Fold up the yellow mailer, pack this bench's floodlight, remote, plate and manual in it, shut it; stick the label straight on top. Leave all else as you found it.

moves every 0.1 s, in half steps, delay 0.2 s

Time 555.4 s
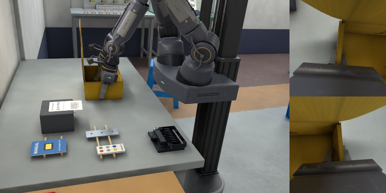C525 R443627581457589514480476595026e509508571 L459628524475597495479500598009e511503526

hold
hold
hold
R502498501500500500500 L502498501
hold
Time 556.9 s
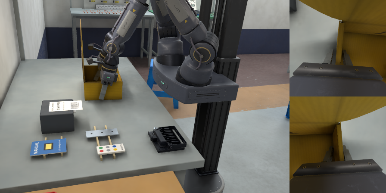C525 R443627581458590513480477595030e508507572 L459628524475597495479500598030e512502526

R510508503496502491500 L512466504501500485504
R514500503490502484503 L513438505504500479500
R518488500486502479500 L516414504506500476505
R517476497482502477500 L521406499506496476500
R517470497482502477500 L529416488505488478506
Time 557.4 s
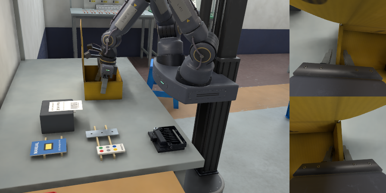C525 R446627581468595508480485597033e501502583 L462615524489599497479501598042e519497520

R517458497488502476503 L538450470503478486500
R519442498491500473506 L546482454503468495507
R520422501498500474500 L551498445501464498500
R517412511502500474497 L550500442500464500506
R514428539503500481500 L550500442500464500500
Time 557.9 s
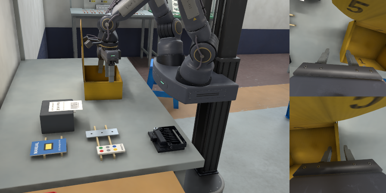C525 R450613581491600498479500598039e499494607 L472604515500600500458500591055e529492513

R507456573503500490492 L551502445500464500506
R503478596 L550500447498464499500
R500486601501500498496 L549500444498464499506
R501490599 L548500446500464500500
R500490597500502500497 L549500444500464500507
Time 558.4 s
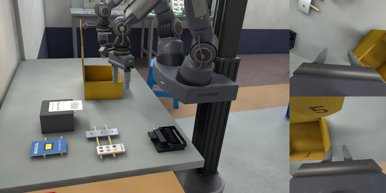C525 R452601600500600500479500598027e504489623 L485604500501600500430501572073e539489508

R501490586 L550498442500464500500
R502492566 L551498445500464500506
R502496539 L551500445498462499500
L550500442498462499506
L548500441500464500500
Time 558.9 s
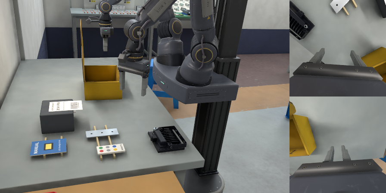C525 R452599619500600499480501598024e508488633 L498604485501600500410500544086e547487504

L549500444500466500506
L551500445498464499500
L549500444498464499506
L549498444500464500500
L548500446500464500506
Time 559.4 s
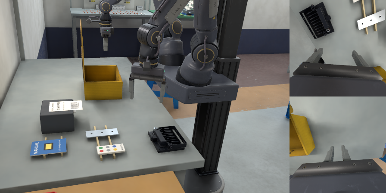C525 R452599619500600500480500598024e508488633 L511604469501600500401501511104e553487500

L551504445500462500500
L548512446498464499500
L540524453498470499500
L532532465499478502500
L521524481500488500500
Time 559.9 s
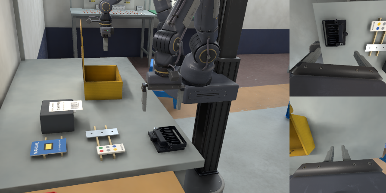C525 R452599619500600500480500598024e508488633 L523607455501600500402501478110e552489496

L510510494500494500500
hold
hold
hold
hold
R501498503
